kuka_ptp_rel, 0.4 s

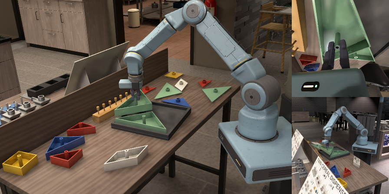R joints 56 45 32 96 -45 57 -105, 506 -313 902, 0 0 -100, -98 20 0, 12. Torso joints 506. Base. Camera 615 1082 1530, -10 -91 -41, -99 13 -4

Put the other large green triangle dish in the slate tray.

PTP_REL {A1 -0.35, A2 0.73, A3 -0.38, A4 -0.02, A5 -0.18, A6 -0.82, A7 0.60}
GRIP(0.4)
